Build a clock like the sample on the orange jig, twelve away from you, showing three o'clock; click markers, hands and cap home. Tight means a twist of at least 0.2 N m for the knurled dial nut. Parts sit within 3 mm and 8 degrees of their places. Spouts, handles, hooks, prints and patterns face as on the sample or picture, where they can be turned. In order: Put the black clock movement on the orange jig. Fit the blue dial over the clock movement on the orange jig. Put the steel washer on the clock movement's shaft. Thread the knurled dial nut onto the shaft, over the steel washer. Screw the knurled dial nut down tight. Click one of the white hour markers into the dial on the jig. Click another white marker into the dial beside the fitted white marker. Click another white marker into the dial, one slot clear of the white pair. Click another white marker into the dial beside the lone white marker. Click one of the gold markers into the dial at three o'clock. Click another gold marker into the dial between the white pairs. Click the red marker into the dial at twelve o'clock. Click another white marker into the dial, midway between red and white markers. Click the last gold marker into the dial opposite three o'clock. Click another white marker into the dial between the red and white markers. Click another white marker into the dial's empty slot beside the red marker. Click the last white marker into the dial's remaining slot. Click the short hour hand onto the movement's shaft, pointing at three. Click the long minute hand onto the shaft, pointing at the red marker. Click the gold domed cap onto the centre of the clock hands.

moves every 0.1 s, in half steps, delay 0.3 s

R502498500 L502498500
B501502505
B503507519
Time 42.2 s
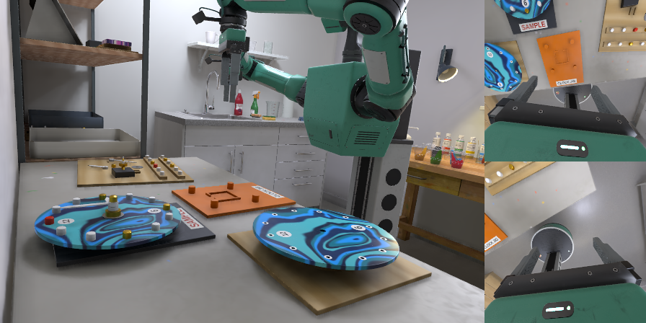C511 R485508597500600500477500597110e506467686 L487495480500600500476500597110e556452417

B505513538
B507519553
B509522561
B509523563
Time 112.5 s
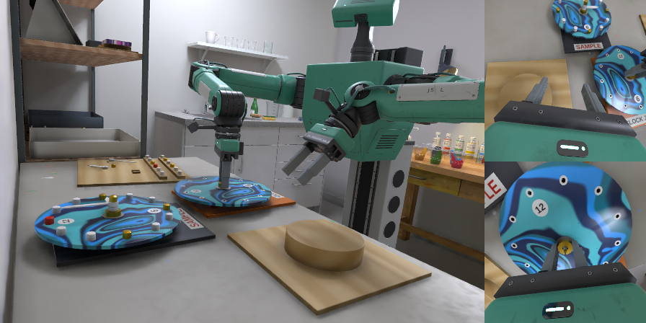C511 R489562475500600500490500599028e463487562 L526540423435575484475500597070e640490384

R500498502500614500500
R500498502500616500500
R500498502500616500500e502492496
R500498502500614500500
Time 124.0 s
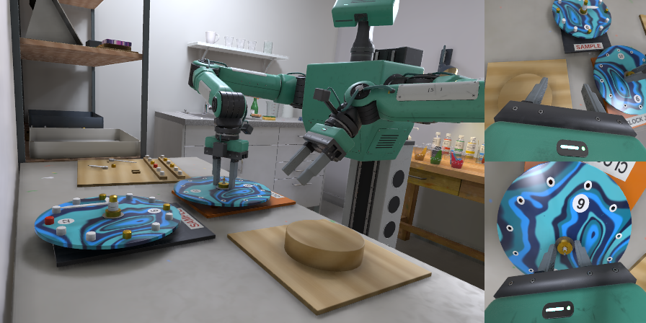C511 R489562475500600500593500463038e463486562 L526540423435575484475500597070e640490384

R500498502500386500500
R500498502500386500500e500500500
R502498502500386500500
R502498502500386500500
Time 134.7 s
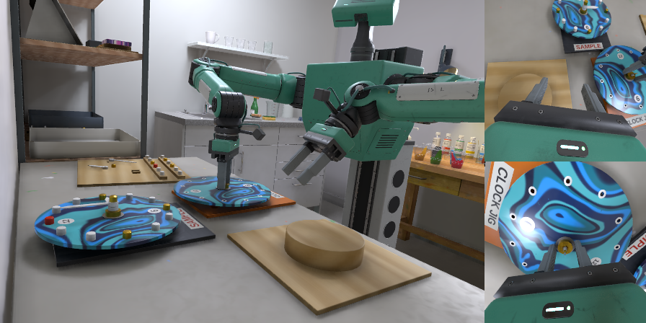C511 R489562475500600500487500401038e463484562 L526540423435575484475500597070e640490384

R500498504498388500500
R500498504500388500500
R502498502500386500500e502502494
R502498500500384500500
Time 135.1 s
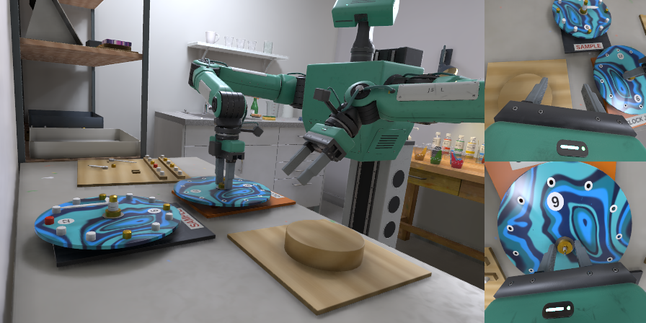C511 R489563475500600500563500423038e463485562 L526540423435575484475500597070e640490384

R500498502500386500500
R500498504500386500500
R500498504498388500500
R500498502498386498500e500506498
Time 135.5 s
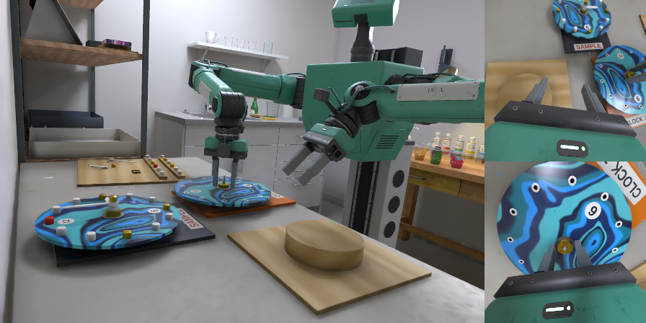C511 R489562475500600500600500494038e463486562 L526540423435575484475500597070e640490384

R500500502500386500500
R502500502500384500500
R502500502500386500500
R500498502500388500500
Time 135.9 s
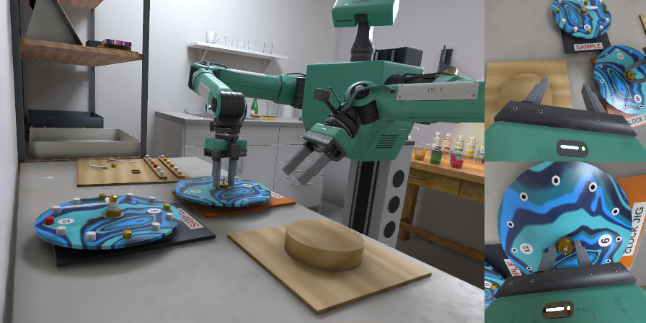C511 R489562475500600500580500561038e463487563 L526540423435575484475500597070e640490384

R500498502500386500500e500502500
R502498502500386500500
R502496502500384500500
R502498502500386500500
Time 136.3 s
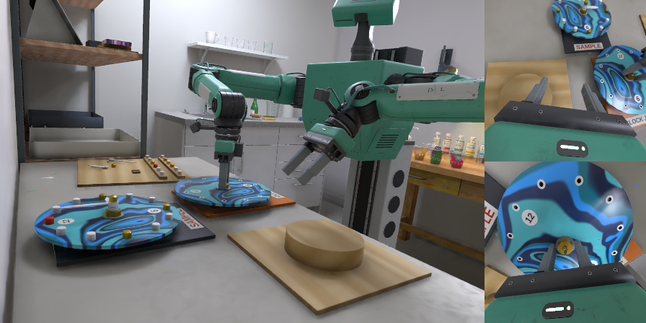C511 R489563475500600500499500600038e463488562 L526540423435575484475500597070e640489384

R500498504500386500500e500500500
R500498504500386500500
R500498502500386500500
R500498502500394500500
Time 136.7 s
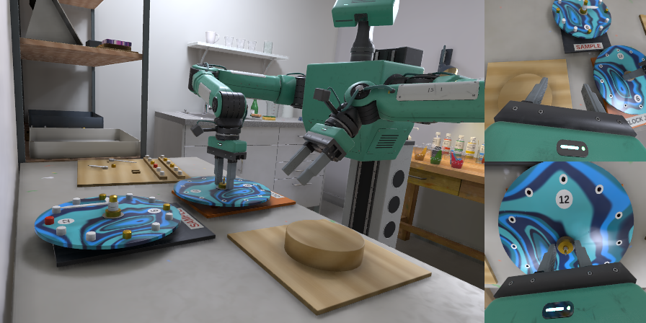C511 R489563475500600500426500567038e463489562 L526540423435575484475500597070e640490384

R500498502500430500500
hold
hold
R500498502500500500483
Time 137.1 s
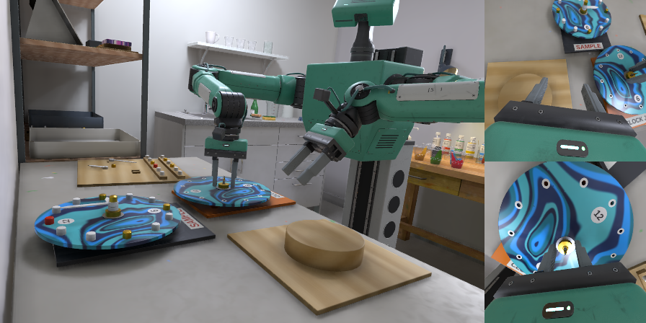C511 R489562475500600500400500496038e463489562 L526540423435575484475500597070e640490384

hold
hold
hold
R502498502498508500500
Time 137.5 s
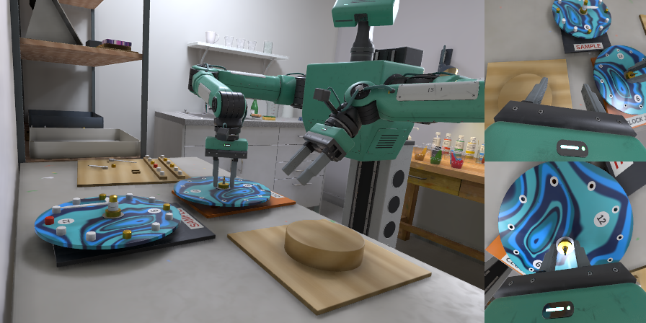C511 R489562475500600500400500491029e463489562 L526540423435575484475500597070e640490384

R502500502498546500500
R500500502500588500490e500496500
R500500502500610500500
R500502502500616500500
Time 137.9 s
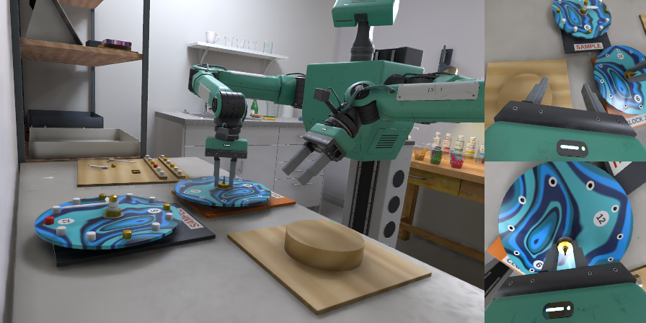C511 R489562475500600500400500497028e463489563 L526540423435575484475500597070e640490384

R500502502500616500500
R502502502500614500500e502498496
R502504502500616500500
R502504502500606500500
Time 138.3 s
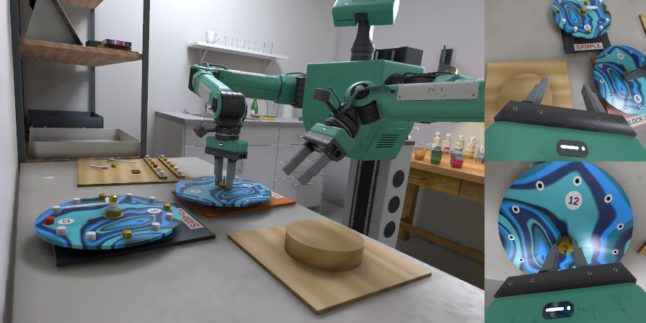C511 R489562475500600500420500560028e463489562 L526540423435575483475500597070e640489384

R500504504500570500500
hold
hold
R500504502500500500500
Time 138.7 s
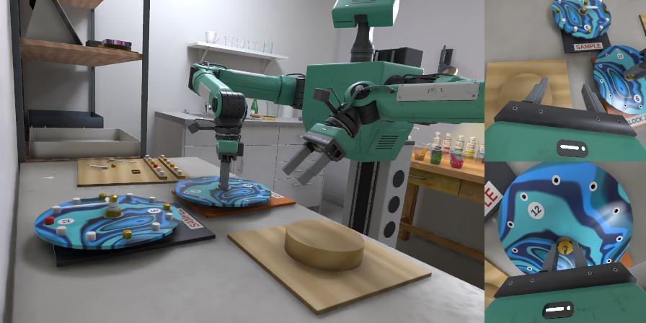C511 R489563475500600500488500599028e463488562 L526540423435575484475500597070e640490384

hold
R500504502500508500500
R500504502500544500500
R500504502500586500500
R500504502500610500500
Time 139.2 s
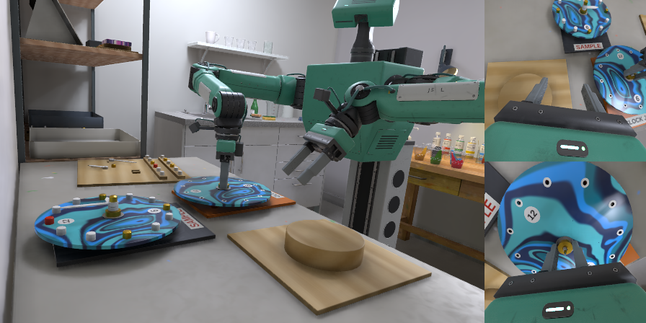C511 R489563475500600500501500600028e463488562 L526540423435575483475500597070e640490384

R500504502500614500500e500496500
R500504502500614500500
R500504502500616500500
R500504502500616500500
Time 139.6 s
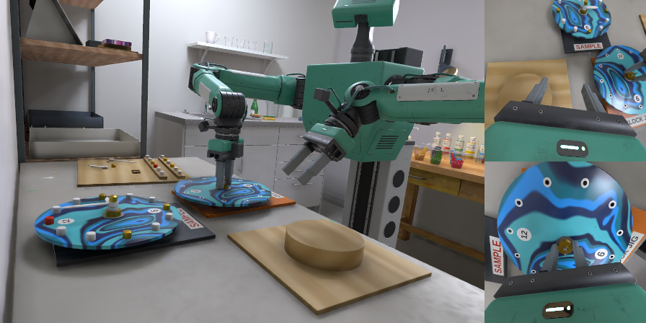C511 R489563475500600500559500581028e463488562 L526540423435575484475500597070e640490384

R500504502500608500500
R500504502500568500500
R500504502500526500500
hold
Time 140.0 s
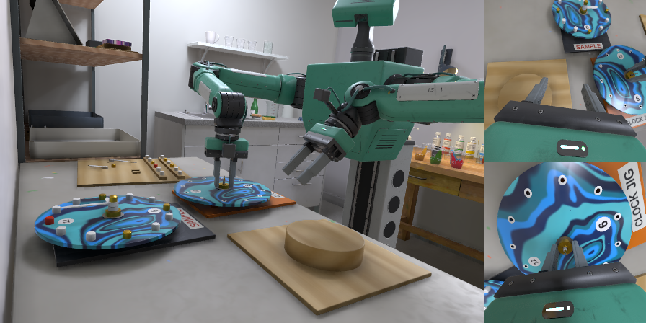C511 R489563475500600500599500511028e463487562 L526540423435575484475500597070e640490384

hold
R500504502500546500500
R500504502500592500500e500498500
R500504502500612500500
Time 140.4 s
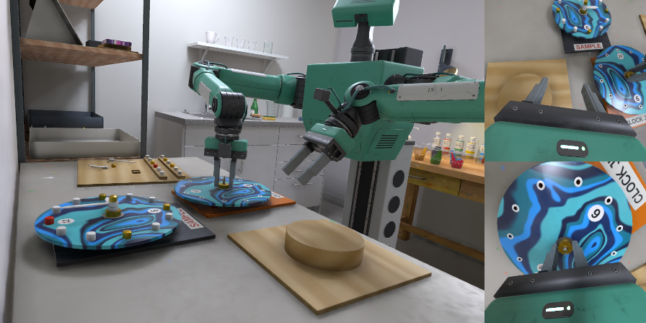C511 R489563475500600500600500491028e463487562 L526540423435575484475500597070e640490384

R500504502500614500500
R500504502500616500500
R500504502500616500500e502496496
R500504502500616500500
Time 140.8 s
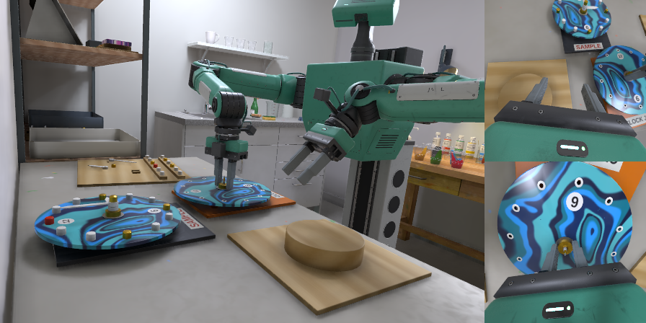C511 R489563475500600500576500435028e463486562 L526540423435575483475500597070e640490384

R500504502500608500500
R500504502500568500500
R500504504500528500500
hold
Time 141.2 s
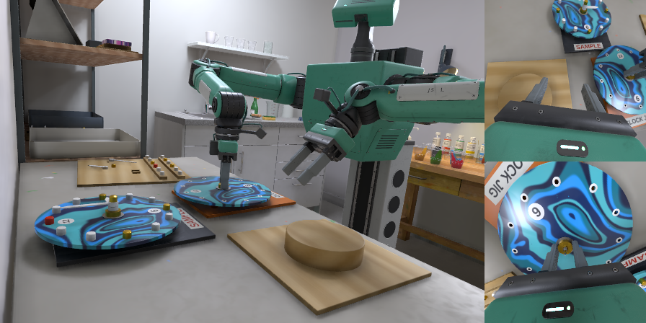C511 R489563475500600500503500400028e463485562 L526540423435575484475500597070e640490384

hold
R500504502500544500500
R500504502500586500500
R500504502500608500500
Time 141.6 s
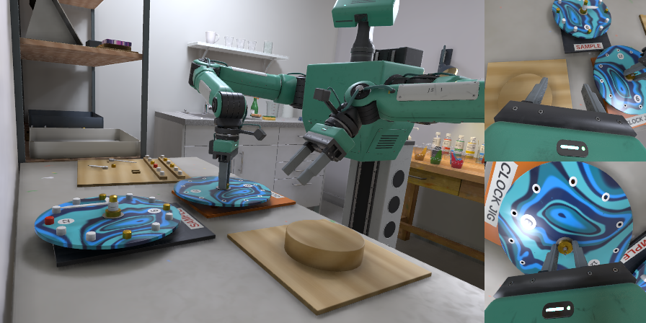C511 R489563475500600500482500402028e463485562 L526540423435575484475500597070e640490384

R500504502500604500500
R500504502500570500500e502496496
hold
R500502502500506500500
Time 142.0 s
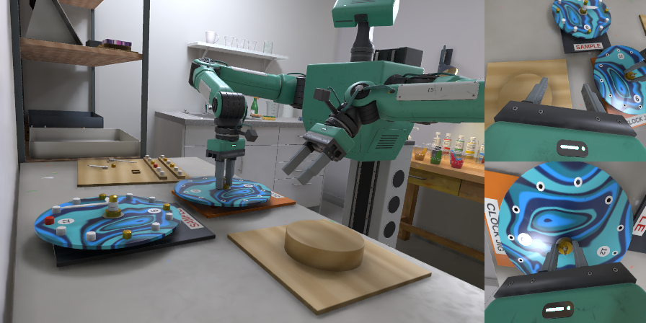C511 R489563475500600500432500427029e463485562 L526540423435575484475500597070e640490384

hold
hold
R500500502
R500498502500500500510
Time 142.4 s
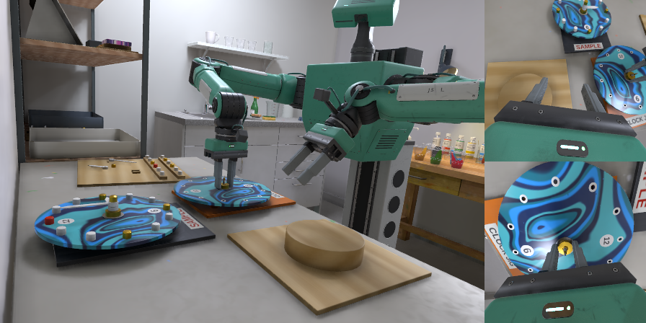C511 R489563475500600500418500443028e464484561 L526540423435575484475500597070e640490384

hold
hold
hold
R500496504500492500500
R500498504500454500500
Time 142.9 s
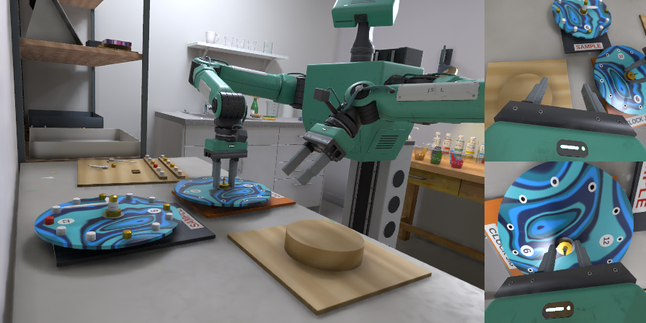C511 R489563475500600500418500443038e464484561 L526540423435575484475500597070e640490384

R500498502498412500500
R500498502498390500500
R500498502500388500500
R502500502500386500500e500506498
